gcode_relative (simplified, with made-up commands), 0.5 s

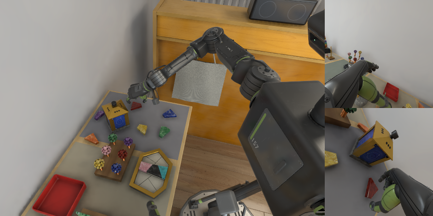R 456 -501 42, 2 -35 -94, 100 2 1, 41, tips 15 8 124, 15 85 125, 7 43 74, -10 40 66, -22 39 59. L 462 135 345, 49 -68 -55, -87 -44 -24, 96, tips 15 12 123, 21 -106 124, 4 -106 125, -13 -107 122, -28 -104 102. Base. Camera 414 240 755, -9 -69 -72, -99 10 3

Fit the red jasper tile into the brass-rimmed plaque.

T1 G91 G1 X0.4 Y0.7 Z-27.6 A0.0 B0.0 C0.0 S41.8
